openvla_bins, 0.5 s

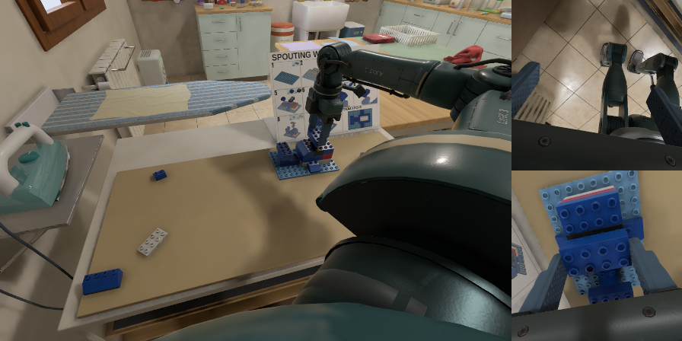R 179 -106 670, -1 73 68, 22 66 -71, 62. L -391 196 56, 0 74 68, 71 -48 52, 110. Base. Head -45 43. Camera 1308, 0 -74 -68

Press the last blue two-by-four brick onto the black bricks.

127 132 132 126 129 129 119 128 128 128 128 128 128 255 128 128 128 128 128
